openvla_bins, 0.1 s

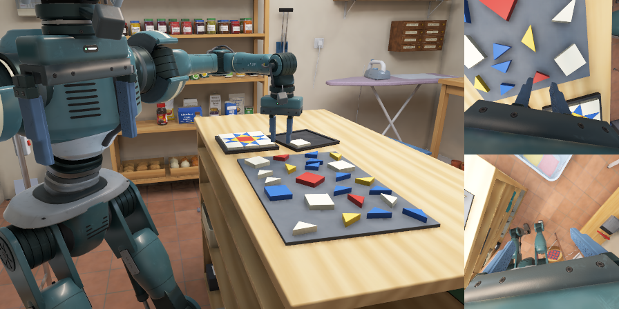R -172 -19 435, 2 94 33, -54 29 -79, 110. L 141 -47 1033, 2 94 33, -94 -10 33, 34. Base. Camera 376, -2 -94 -33

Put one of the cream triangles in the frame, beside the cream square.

128 128 128 128 128 128 255 118 135 112 128 152 136 79 128 128 128
